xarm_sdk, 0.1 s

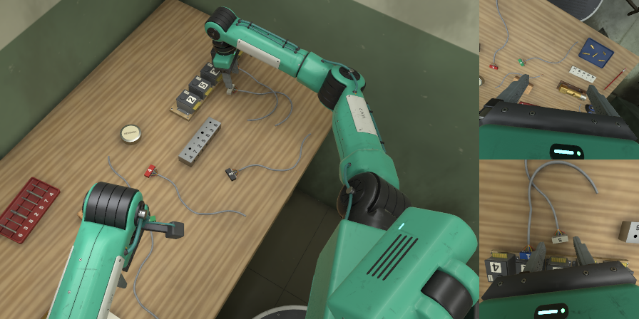R 483 -727 67, -20 1 -98, 3 100 0, 52. L 499 -48 315, 0 0 -100, 0 100 0, 110. Base. Camera 276 192 1184, 8 -50 -86, -96 -26 6
right.set_servo_cartesian([482.7, -727.3, 66.9, 180.0, -11.3, 178.3])
right.set_gripper_position(405)
left.set_servo_cartesian([498.8, -47.8, 314.9, 179.9, 0.0, -180.0])
left.set_gripper_position(850)
base.move(0.0, 0.0, 0.0)

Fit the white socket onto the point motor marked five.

right.set_servo_cartesian([482.3, -727.4, 63.1, 179.9, -11.3, 178.2])
left.set_servo_cartesian([498.8, -47.6, 314.9, 179.9, 0.0, -180.0])
base.move(0.2, 0.0, 0.0)
